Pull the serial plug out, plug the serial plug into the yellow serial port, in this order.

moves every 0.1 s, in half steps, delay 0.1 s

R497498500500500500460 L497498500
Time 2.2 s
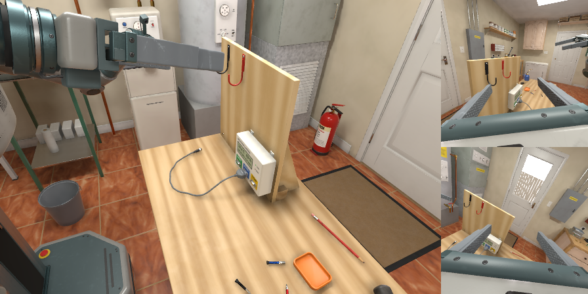C537 R489531346577529556563476426128e439578256 L471566461575507434436480426128e355612524

R500510506499502504460
R505530515497506510460
R511558528493510520462
R516582540491514529500
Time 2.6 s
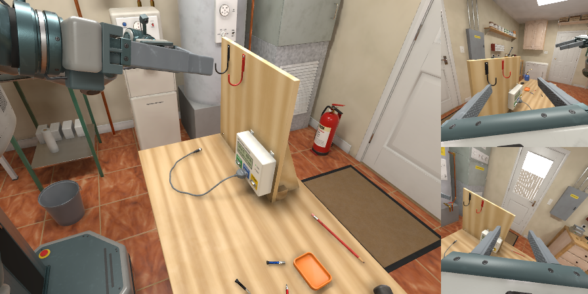C537 R490535348577534554562478425050e441576257 L471566460575507434436480426128e355612525

R518602550490516536500
R517616557489518538500
R515622560488520539500e558498565
R512626560488520539500e550492558
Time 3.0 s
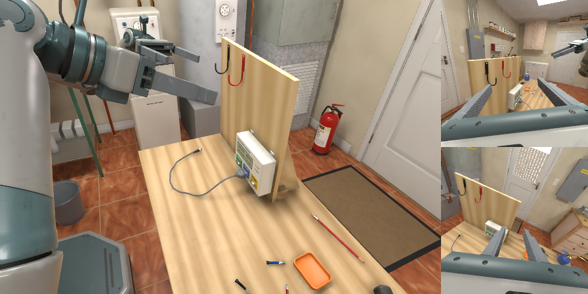C537 R493550355574550546559485421050e447576263 L471566461575507434436480426128e355611524

R509626557489520538500e543490552
R506628558490518536500e537496550
R506628558489516535500e535498548
R508626559490514533500e533508554
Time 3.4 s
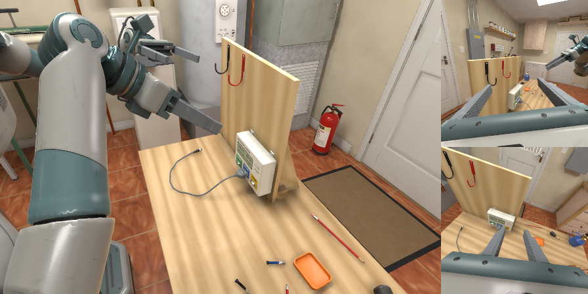C537 R495571365566567534553492415050e454575272 L471566461575507434436480426128e355612525

R508626559491514532500e531528566
R508626559491514529500e527548573
R510626559492514528500
R512624560492512525500
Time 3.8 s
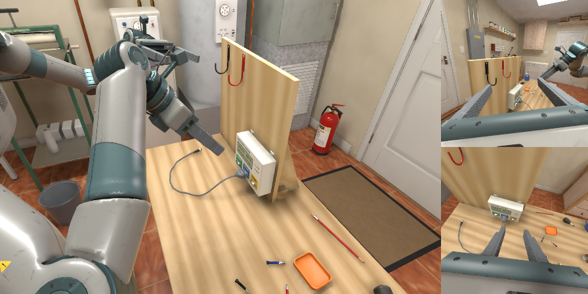C537 R497595376554581524546496411050e460580285 L471566461575507434436480426128e355611524

R515624560493512523500
R518622560495510522500
R522616555494510519500
R523608551496508517500
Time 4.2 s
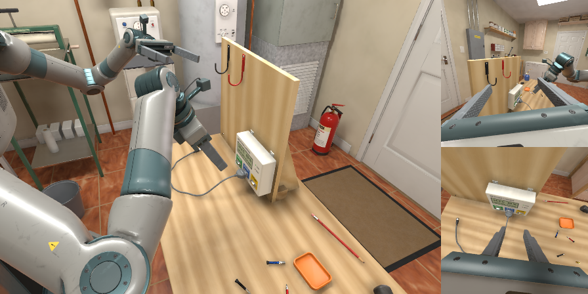C537 R501615386544588518540499409050e461590296 L471566461575507434436480426128e355611525

R522594545497506513500
R521578537498504509500
R518558528498504506500
R514540520
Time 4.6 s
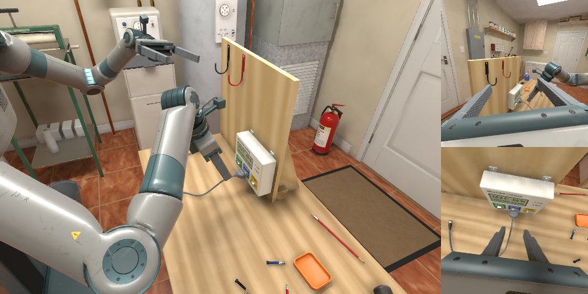C537 R504629392538591515538499407050e461596304 L471566461575507434436480426128e354611525

R508524512500502503500
hold
hold
hold
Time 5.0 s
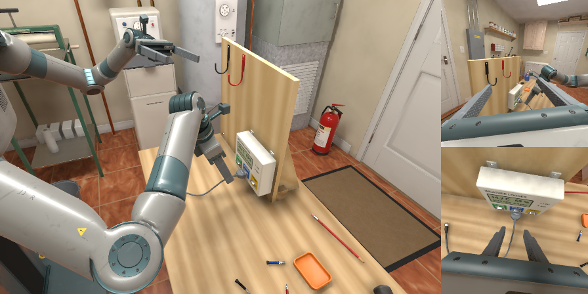C537 R505632394537592514537500407050e461597306 L471566461575507434436480426128e354611525

hold
hold
hold
R497496497
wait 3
R500500500
R509510505
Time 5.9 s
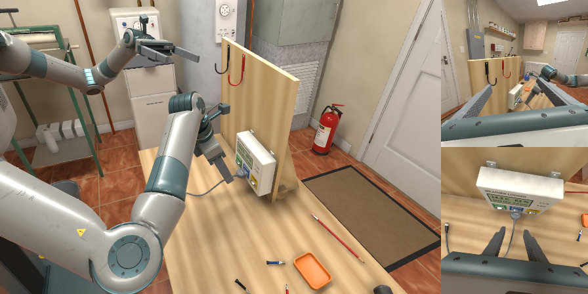C537 R505632394537592515537500407050e461597305 L471566461575507434436480426128e354611525

R521522512
R534532518
R543534521
R544528519
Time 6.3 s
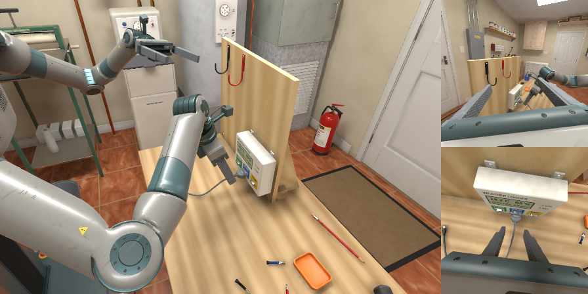C537 R508635395537592515537500407050e461598307 L471566461575507434436480426128e354611525

R540518518
R531510513
R522504508
R512500505
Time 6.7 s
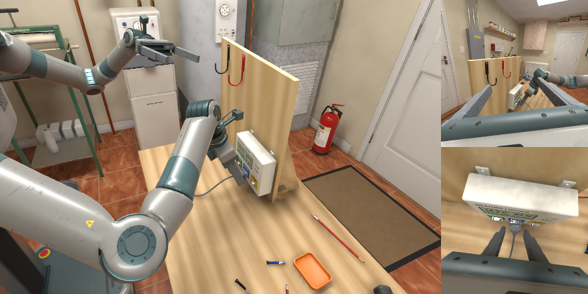C537 R516639399537592514537500407050e462598312 L471566461575507434436480426128e355611525

hold
hold
hold
R498498499500500500460
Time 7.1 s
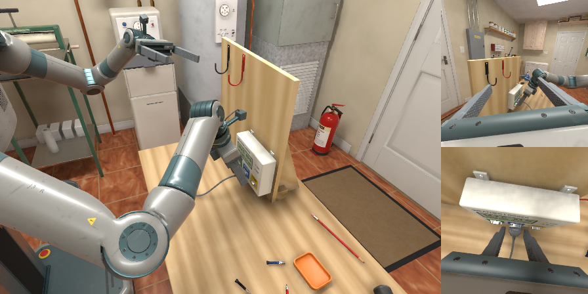C537 R517640399537592515537500407050e462598312 L471566461575507434436480426128e354611525

R498498499500500500460
R498498499500500500464
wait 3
R494498498
R488498495
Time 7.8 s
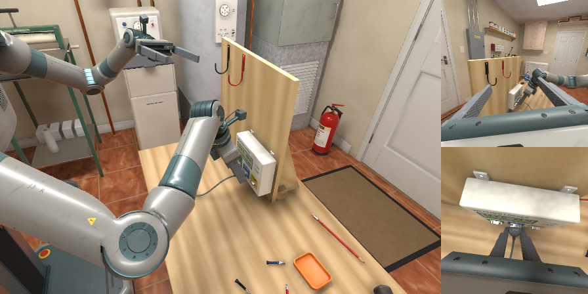C537 R517640399537592515537500407031e462598312 L471566461575507434436480426128e354611525

R484498494
R478498492
R472498489
R469498487499498502500
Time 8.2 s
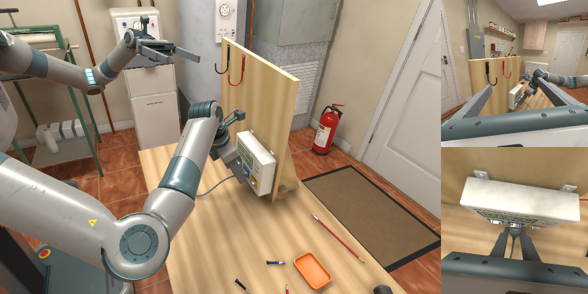C537 R516640399538591515537500407031e462598311 L471566461575507434436480426128e354611525

R476498482
R493498478
R506500468
R512500458
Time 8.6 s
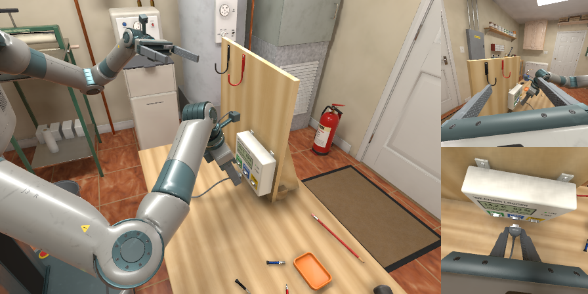C537 R513640395537592515537500407031e461598308 L471566461575507434436480426128e354611524

R517498452
R520496449
R521496457
R519498469
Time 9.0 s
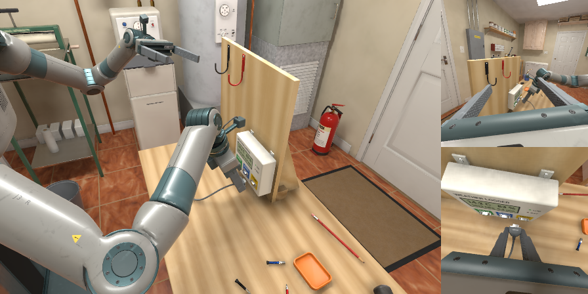C537 R516639389537592515538500407031e460597303 L471566461575507434436480426128e354611525

R516498485
R512498495
hold
hold
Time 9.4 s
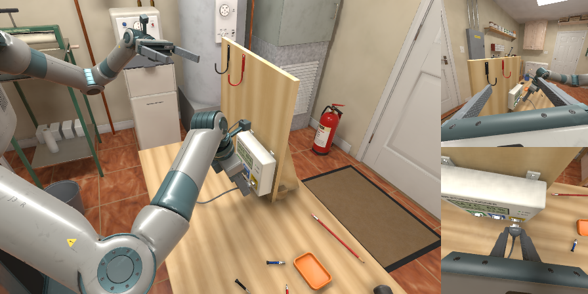C537 R519640386537592515537500407031e460596300 L471566461575507434436480426128e354611525

R500498500
hold
hold
R502498501
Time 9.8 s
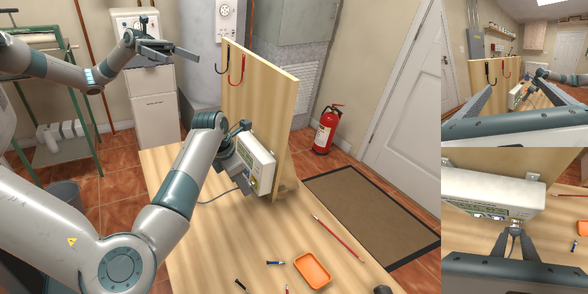C537 R519640386537592515537500407031e460596300 L471566461575507434436480426128e355611525

R503498503
R507498504
R509498505
R512496505
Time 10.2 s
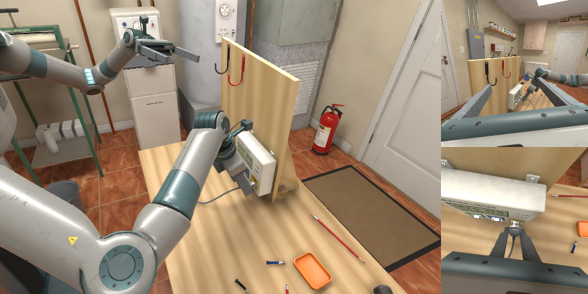C537 R520640386537592515537500407031e460596301 L471566461575507434436480426128e354611525

R513498506
R516498506
R519498508
R520498507
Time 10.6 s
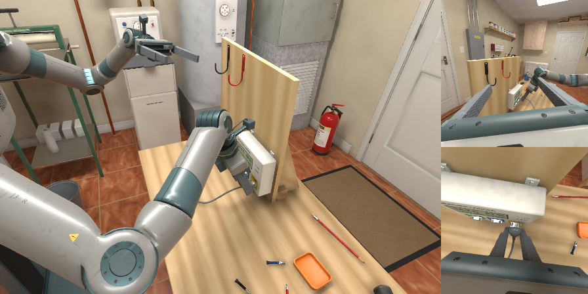C537 R521639387536592514537500407031e461596303 L470566460575507434436480426128e355611524

R522498508
hold
R516498506
R510498503
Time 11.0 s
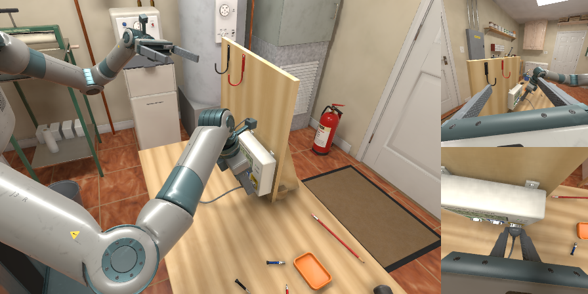C537 R522639387535592514537500407031e461596304 L470566460575507434436480426128e355611524

R504498501
R498498499
R494498498
R491498498
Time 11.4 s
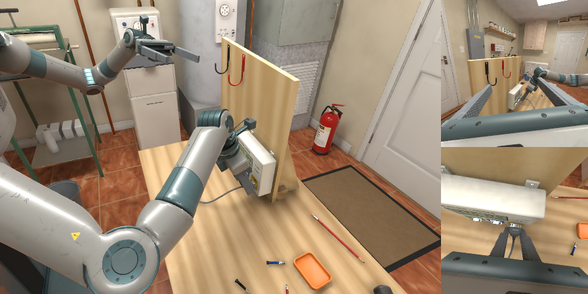C537 R522640387537592514537500407031e461596303 L471566461575507434436480426128e355611524

hold
R493498499
hold
hold
hold
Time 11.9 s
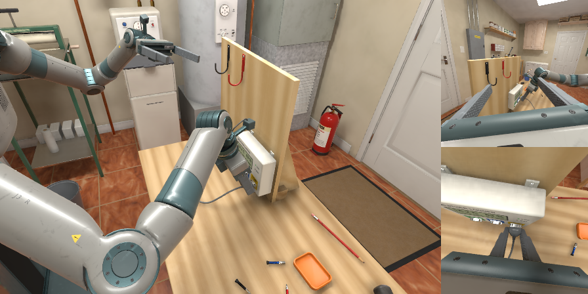C537 R522640387538592515537500407031e461596302 L471566461575507434436480426128e354611525

R490496497500500500533
R484492494
R477478491
R465466486
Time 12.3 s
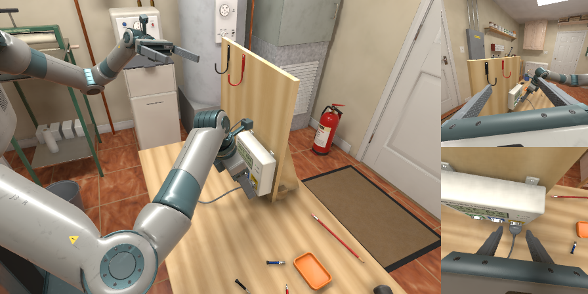C537 R520639386538591515537500407064e460596301 L471566461575507434436480426128e354611525

R449446480
R435428474
R434422473
R440426475
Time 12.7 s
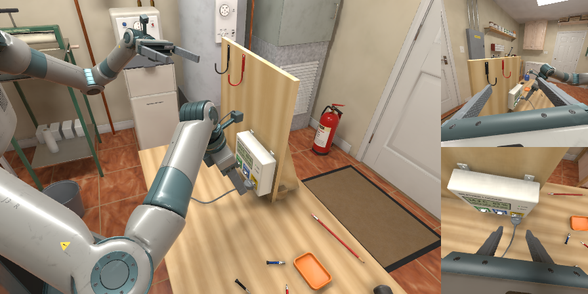C537 R512630383538591515537500407064e460594297 L471566461575507434436480426128e354611525

R456442481
R469460487
R484476491
R490488497
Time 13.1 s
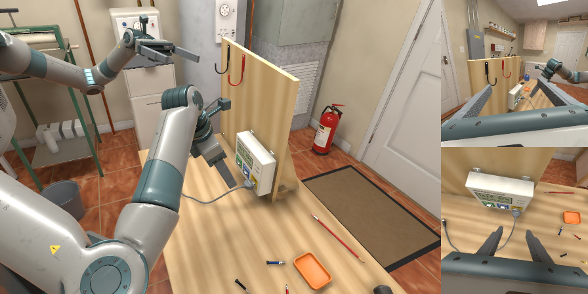C537 R505621380538591515537500407064e460590294 L471566461575507434436480426128e354611524

hold
hold
hold
hold
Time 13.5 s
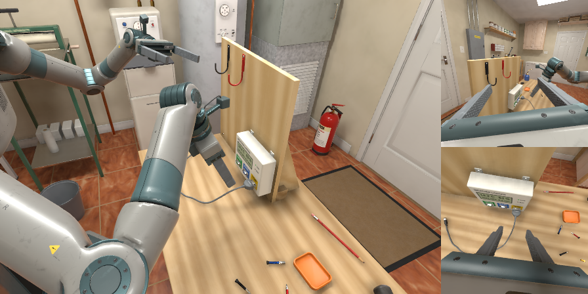C537 R505621380538592515537500407064e460590294 L471566461575507434436480426128e355611525

R498498499
hold
hold
hold
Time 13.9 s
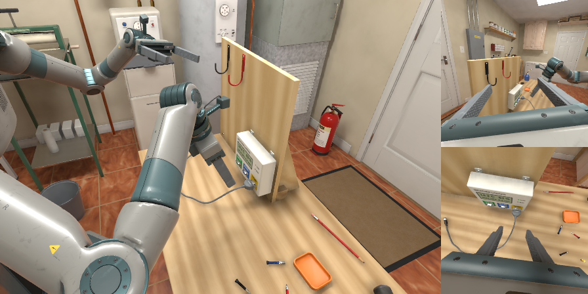C537 R505621380537592515537500407064e460590294 L471566461575507434436480426128e355611525

hold
hold
hold
hold
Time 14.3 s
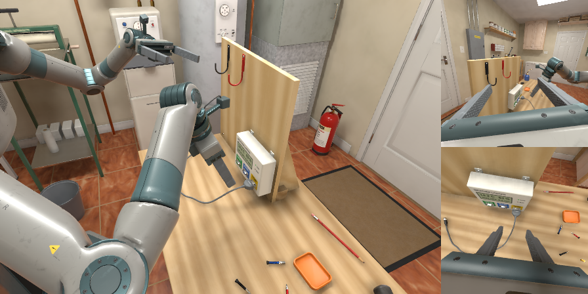C537 R505621380537592515537500407064e460590294 L471566461575507434436480426128e355611525

done
